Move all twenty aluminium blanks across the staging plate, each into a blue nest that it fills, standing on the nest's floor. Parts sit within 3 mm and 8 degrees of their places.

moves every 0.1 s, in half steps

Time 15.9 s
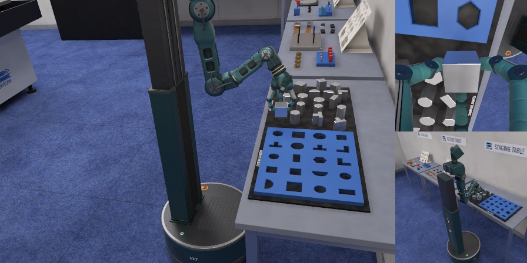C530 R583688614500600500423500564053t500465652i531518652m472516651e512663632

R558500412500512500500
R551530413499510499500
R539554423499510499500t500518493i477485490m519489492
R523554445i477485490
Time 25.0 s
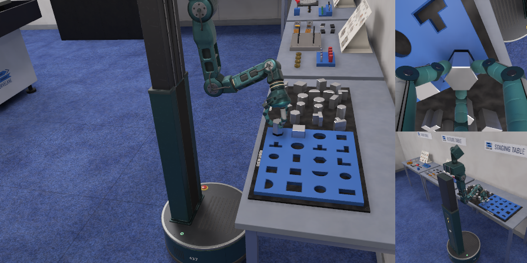C530 R574699597500600500475500597036t500474652i523513652m477513652e510663631

R500508500
R500510500
R500510500
R500508500
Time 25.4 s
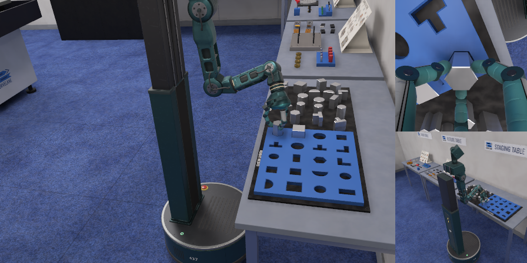C530 R575702597500600500475500597036t500474652i523513652m477513652e509663632

R500510500
R499510501
R500512500
R500510500
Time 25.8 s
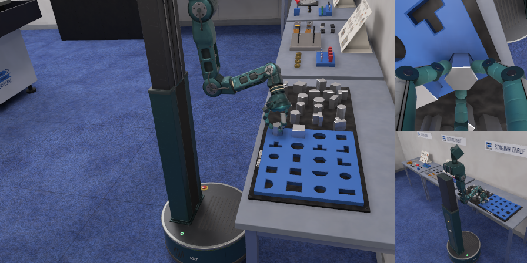C530 R575704597500600500475500597036t500474652i523513652m477513652e509663632

R500510500
R500508500
R500504500
hold
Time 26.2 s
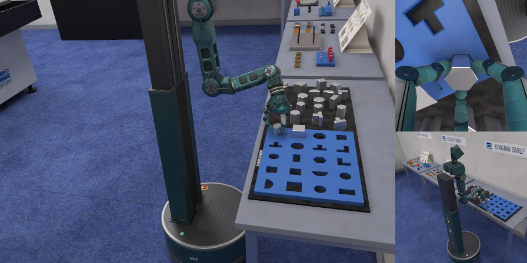C530 R574705597500600500475500597036t500474652i523513652m477513652e508663632

hold
Rt500510496i487493494m513493494
R500498500t500502499i497498499m503498499
R500478500t500499500i501500500m499500500
R501456501t500499500i501501500m499501500
R510446510500494500500t500498500i501501500m499501500
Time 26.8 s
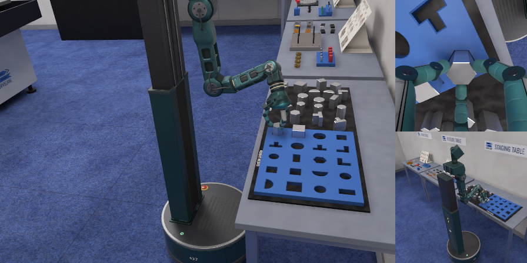C530 R575699598500600500475500597039t500472652i524514652m476514652e510663632

R519450524500486500500t500498500i502501500m498501500
R536468546500472500500t500492500i507504500m493504500
R554490567501462501500t500492500i507504500m492504500
R570500586501454501500i506503500
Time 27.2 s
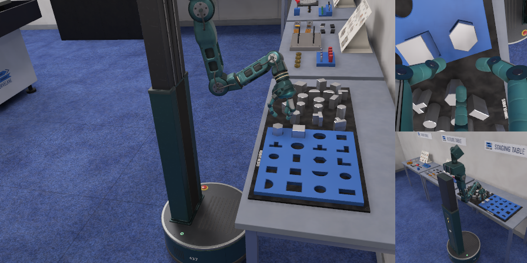C530 R584694609500600500454500589054t500465652i530517652m470518652e515663632

R577500598501450499500t500497500
R578500604501450499500
R575500607501452499500
R572500610501454499500
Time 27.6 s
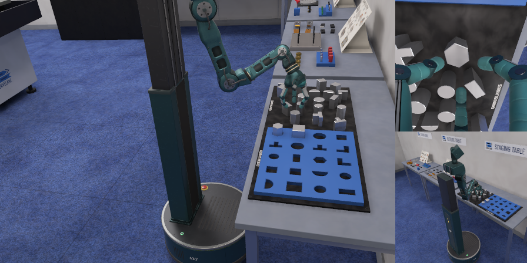C530 R600694632500600500425500566058t500463652i532518652m468519652e525661635

R568500611501458499500
R565500614503460500500
R561500612501462499500
R552500604501468499500
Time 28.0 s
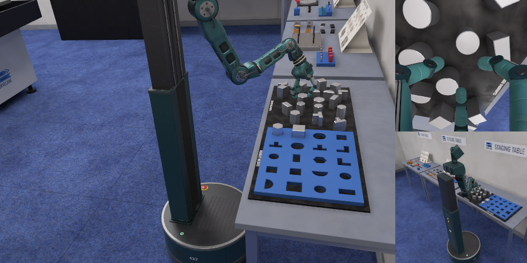C530 R613694656500600499409500541058t500463652i532518652m468519652e536656643

R541500590501474499500
R529504565501482499500
R516510538501488499500
R507508518
